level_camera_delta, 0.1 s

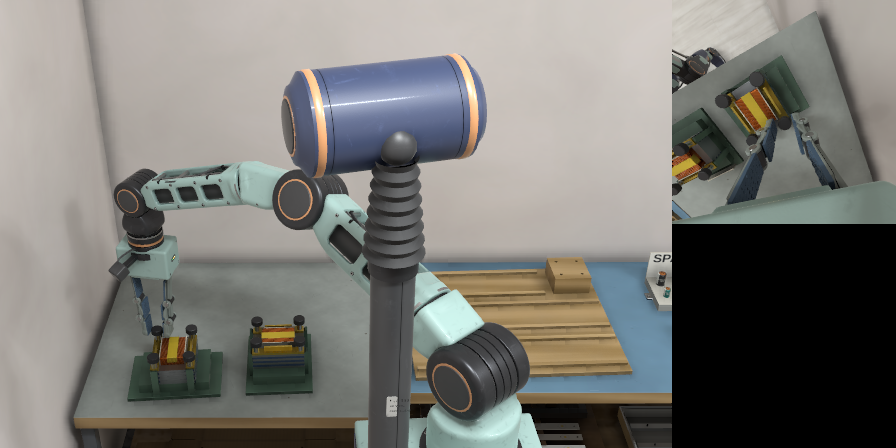R -343 1071 1410, 0 100 -1, -98 0 20, 29. Base. Camera 1170, 0 52 85, 100 1 0

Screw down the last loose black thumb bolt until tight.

R499500500500445501500 B500500500
